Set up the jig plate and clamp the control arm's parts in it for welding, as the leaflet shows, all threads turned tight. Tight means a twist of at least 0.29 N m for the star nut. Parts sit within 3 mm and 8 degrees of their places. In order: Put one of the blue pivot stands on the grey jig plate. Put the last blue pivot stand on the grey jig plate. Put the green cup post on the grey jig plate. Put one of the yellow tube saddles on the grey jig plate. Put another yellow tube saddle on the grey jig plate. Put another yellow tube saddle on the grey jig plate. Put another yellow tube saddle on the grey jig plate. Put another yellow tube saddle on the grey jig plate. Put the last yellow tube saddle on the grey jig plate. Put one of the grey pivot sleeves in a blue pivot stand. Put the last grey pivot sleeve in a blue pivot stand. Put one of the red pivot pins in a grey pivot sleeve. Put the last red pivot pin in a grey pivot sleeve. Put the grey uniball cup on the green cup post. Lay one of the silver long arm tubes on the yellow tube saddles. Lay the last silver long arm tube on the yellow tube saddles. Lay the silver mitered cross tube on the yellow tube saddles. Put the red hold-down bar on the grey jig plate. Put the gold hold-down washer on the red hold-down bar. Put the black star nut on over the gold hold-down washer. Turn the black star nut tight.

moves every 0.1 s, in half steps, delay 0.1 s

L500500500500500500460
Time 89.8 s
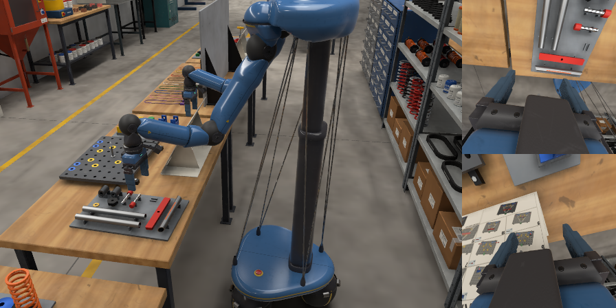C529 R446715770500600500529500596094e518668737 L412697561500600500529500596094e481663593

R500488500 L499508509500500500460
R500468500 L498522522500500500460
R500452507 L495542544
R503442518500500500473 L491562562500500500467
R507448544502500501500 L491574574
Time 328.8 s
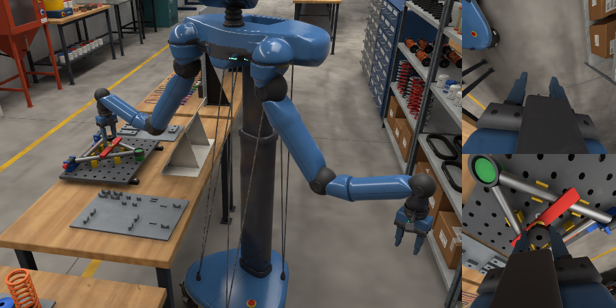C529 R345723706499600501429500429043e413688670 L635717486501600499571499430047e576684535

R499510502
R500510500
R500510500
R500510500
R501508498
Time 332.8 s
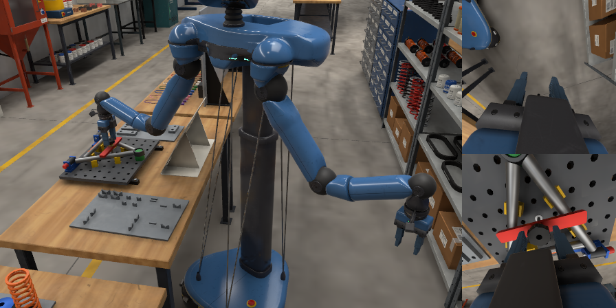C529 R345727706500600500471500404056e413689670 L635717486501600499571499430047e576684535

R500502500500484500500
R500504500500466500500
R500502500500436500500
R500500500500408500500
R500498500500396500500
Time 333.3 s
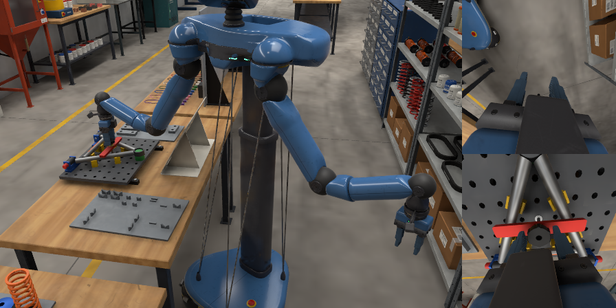C529 R345727706500600500498500400056e413689670 L635717486501600499571499430047e576684535

R500500500500394500500
R500500500500396500500
R500500500500396500500
R500500500500396500500
R502500501500394500500
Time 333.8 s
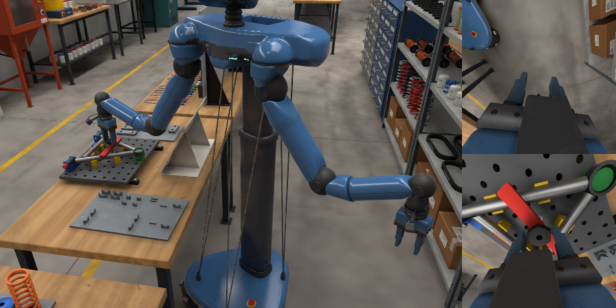C529 R345727706500600500583500444056e413689670 L635717486501600499571499430047e576684535

R502500501500394500500
R500498500500396500500
R500498500500396500500
R500500500500394500500
R500500500500394500500
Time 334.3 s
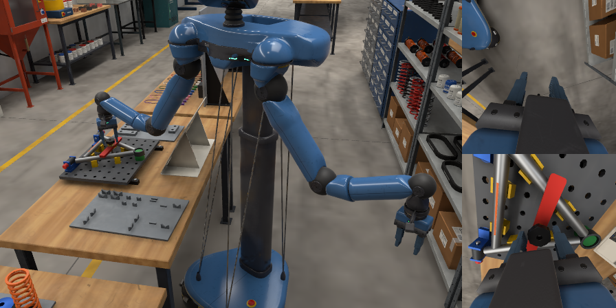C529 R345727706500600500592500540056e413689670 L635717486501600499571499430047e576684535

R500500500500396500500
R500500500500396500500
R500500500500396500500
R500498500500396500500
R500498500502394501500
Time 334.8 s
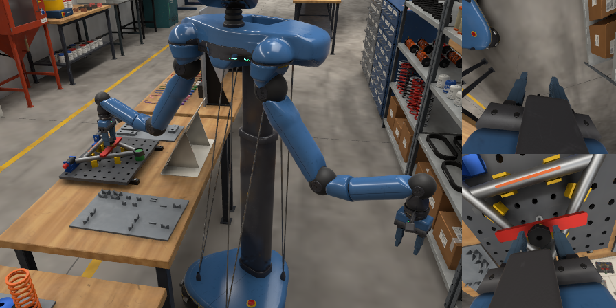C529 R345727706500600500516500599056e413689670 L635717486501600499571499430047e576684535

R500500500502394501500
R500500500501396498500
R500500500501396498500
R500500500500394500500
R500500500500394500500
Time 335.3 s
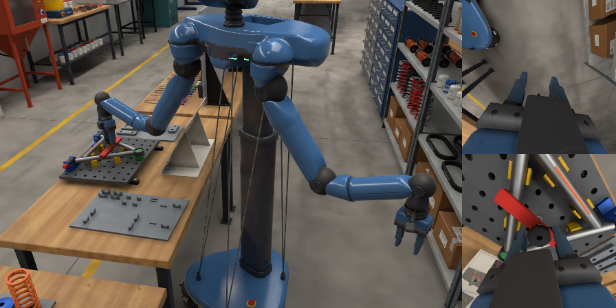C529 R345727706500600500425500566056e413689670 L635717486501600499571499430047e576684535

R500498500500394500500
R500500500500396500500
R500500500500396500500
R500500500500394500500
R500500500500402500500
